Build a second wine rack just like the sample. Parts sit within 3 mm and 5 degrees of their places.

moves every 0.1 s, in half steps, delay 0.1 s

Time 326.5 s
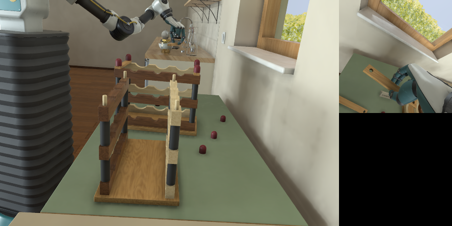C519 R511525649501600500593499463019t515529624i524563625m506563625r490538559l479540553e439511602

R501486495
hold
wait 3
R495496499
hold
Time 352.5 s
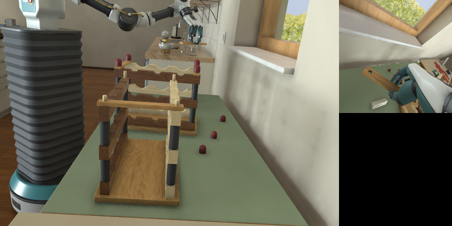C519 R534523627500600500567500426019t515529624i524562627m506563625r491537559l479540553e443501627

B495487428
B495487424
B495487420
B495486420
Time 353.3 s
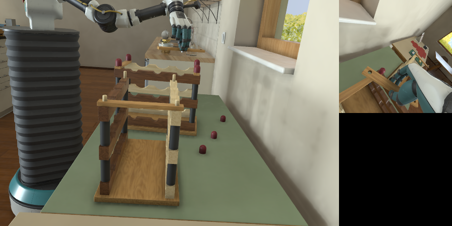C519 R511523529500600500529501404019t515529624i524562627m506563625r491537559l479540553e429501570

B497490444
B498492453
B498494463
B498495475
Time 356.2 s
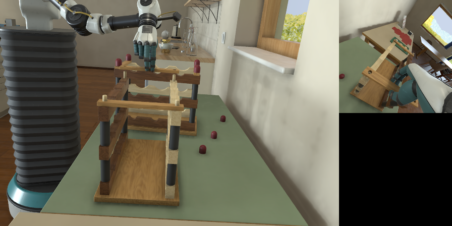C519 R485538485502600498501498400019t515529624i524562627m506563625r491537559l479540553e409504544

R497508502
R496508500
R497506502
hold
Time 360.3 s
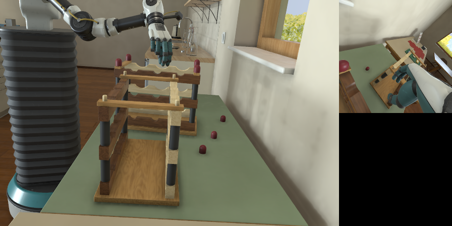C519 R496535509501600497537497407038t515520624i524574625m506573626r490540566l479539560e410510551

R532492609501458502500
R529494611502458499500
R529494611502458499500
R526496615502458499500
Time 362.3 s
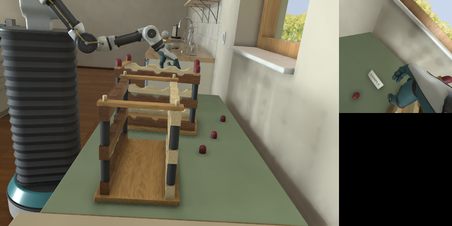C519 R501566604500600500598500520038t515520624i524574625m506573626r490540566l479539560e400531593

R458594555502464499500
R460592550502468499500
R463582543500474500500
R468570533500480500500
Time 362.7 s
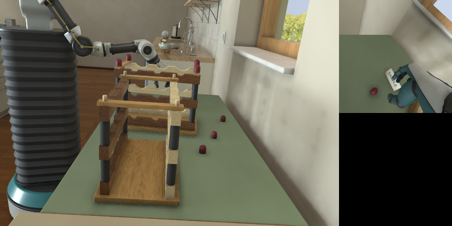C519 R493585614500600500591500542038t515520624i524574625m506573626r490540566l479539560e394535595

R477552523502484499500
R485534514
R491518508500496500500
R496506505
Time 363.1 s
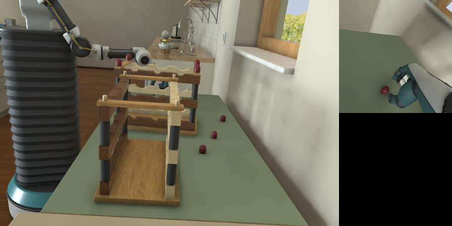C519 R490595618500600500587500550038t515520624i524574625m506573626r490540566l479539560e391536597

hold
R498496501
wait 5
R499496498
hold
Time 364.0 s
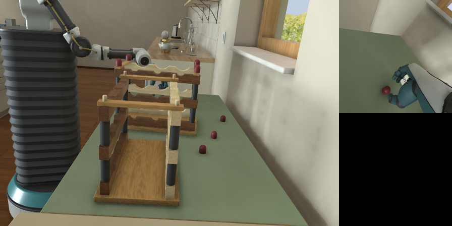C519 R489596618500600500586500550038t515520624i524574625m506573626r490540566l479539560e391536597

hold
hold
R498512501
R500528500
R499542498499498498500
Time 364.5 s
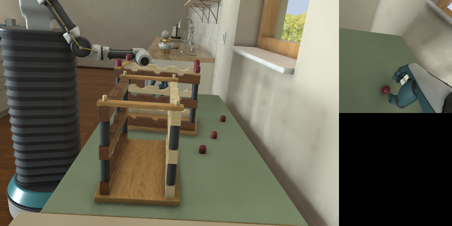C519 R490596618500600500586500550038t515520624i524574625m506573626r490540566l479539560e392536597

R499544498
R497538499
R498526501
R498516501
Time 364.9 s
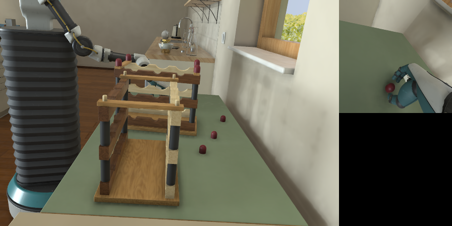C519 R490605617500600500586500551038t515520624i524574625m506573626r490540566l479539560e394535597

R497510502
R497504502
hold
hold
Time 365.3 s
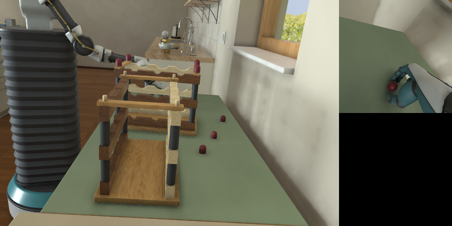C519 R490608617500600500586500551038t515520624i524574625m506573626r490540566l479539560e395534597

hold
Rt500505500i500495500m500495500
hold
Rt500505500i500495500m500494500
Rt500504500i500495500m500494500
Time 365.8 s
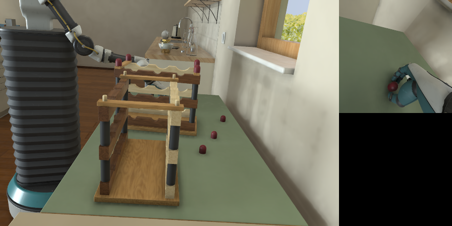C519 R490608617500600500586500551030t515524624i524569625m506569626r490540566l479539560e395534598

Rt500504500i500495500m500494500
Rt500504500i500495500m500494500
Rt500504500i500494500m500494500
Rt500503499i500498499m500498499
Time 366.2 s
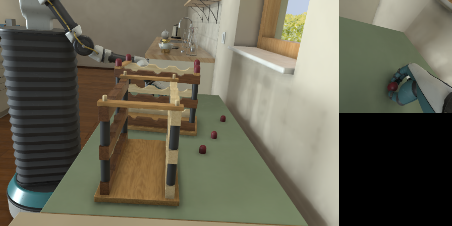C519 R490608617500600500586500551021t515527625i524564626m506563626r490540566l479539560e395534598

Rt501511497i499496498m500496497r500500498l500500498
Rt501518494i499493497m500494496r500500497
Rt502519494i498492497m500492496l501500497
Ri498491498r500500497
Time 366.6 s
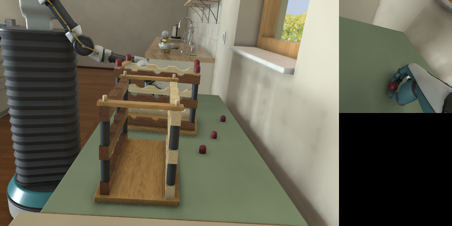C519 R490608617500600500586500551018t515529624i524564625m506562625r490540564l479539558e395534598

Ri498490497r500500497l501500498
Rt501517495l500500498
Rr500500497l500500498
Rr500498498l500500498
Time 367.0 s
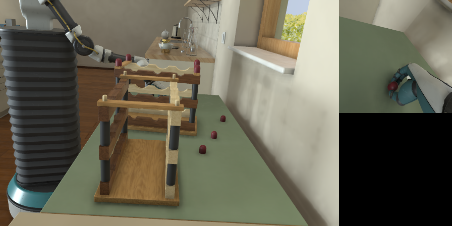C519 R490608617500600500586500551018t515530624i524564625m506562625r490540561l479540555e395534598

Rr500498498
hold
Rm500492497
hold
hold
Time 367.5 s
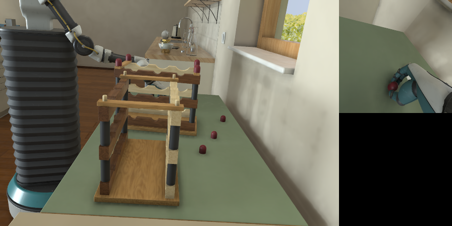C519 R490608617500600500586500551018t515529624i524564625m506562625r490538559l479540553e395534598

hold
hold
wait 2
R498474501
R499450498500498500500
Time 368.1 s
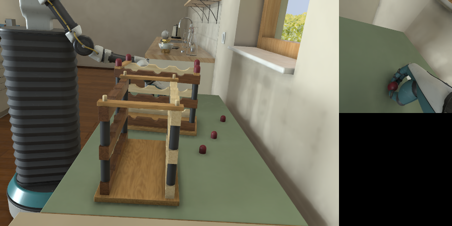C519 R490608617500600500586500551018t515529624i524564625m506562625r490538559l479540553e395534598

R503420489500492500500
R505402476501486502500
R504388467501480502500
R500388461501476502500
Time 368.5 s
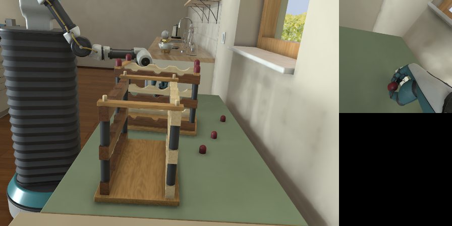C519 R491593614500600500583500556018t515529624i524564625m506562625r490538559l479540553e393536594

R498388457501474502500
R496386454503474501500
R493388453503472501500
R491388450502472499500
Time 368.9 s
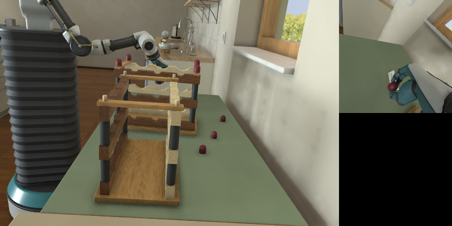C519 R490572606500600501572499569018t515529624i524564625m506562625r490538559l479540553e396534584

R487392447500472500500
R484394442500470500500
R481400437501470502500
R479404429501470502500
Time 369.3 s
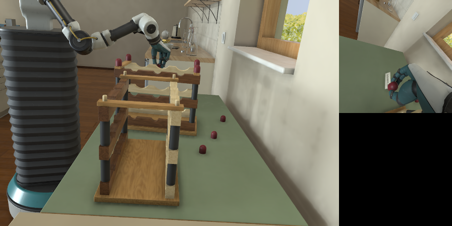C519 R488552595500600501557499582018t515529624i524564625m506562625r490538559l479540553e400529571

R474416420500470500500
R470426411500472500500
R465444402500474500500
R464458396500474500500
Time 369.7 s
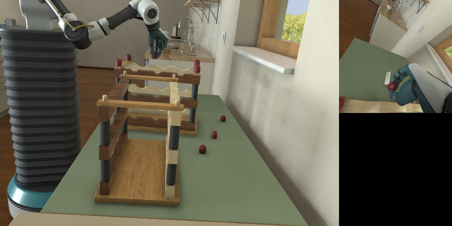C519 R483537579500600501540499591018t515529624i524564625m506562625r490538559l479540553e403520553

R462470392500474500500
R460476393498476501500
R459482403498480501500
R462484416500484500500
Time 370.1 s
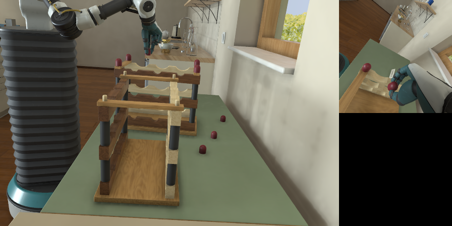C519 R476532558500600500525500597018t515529624i524564625m506562625r490538559l479540553e398508534

R470486434500486500500
R478490451500490500500
R486494473
hold
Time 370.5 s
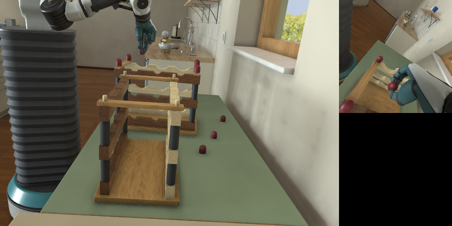C519 R471530546500600500516500599018t515529624i524564625m506562625r490538559l479540553e393499524

hold
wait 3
R498498504
hold
hold
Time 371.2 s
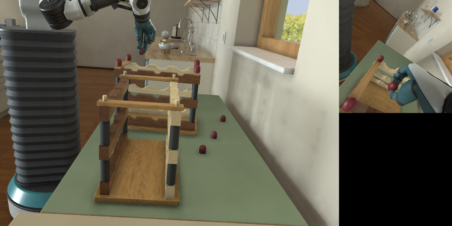C519 R471530545500600500516500599018t515529624i524564625m506562625r490538559l479540553e392498524

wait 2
B500498500
B500495500
B500491500
B500487500
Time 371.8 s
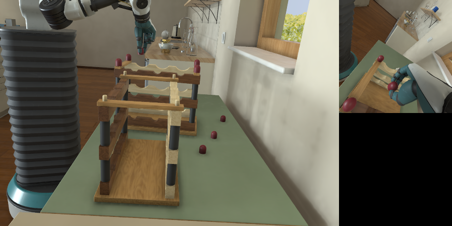C519 R471530545500600500516500599018t515529624i524564625m506562625r490538559l479540553e393498523

B500483500
B500479500
B499476500
B499473500
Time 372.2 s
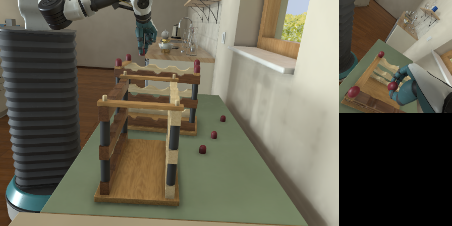C519 R473530538500600500516500599018t515529624i524564625m506562625r490538559l479540553e395498516

B500470500
B500467500
B500464500
B499461500
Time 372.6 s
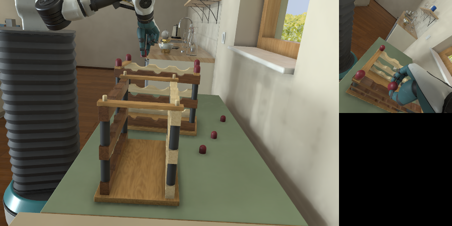C519 R476530526500600500516500599018t515529624i524564625m506562625r490538559l479540553e398498504

B499459500
B499457500
B500455500
B500453500
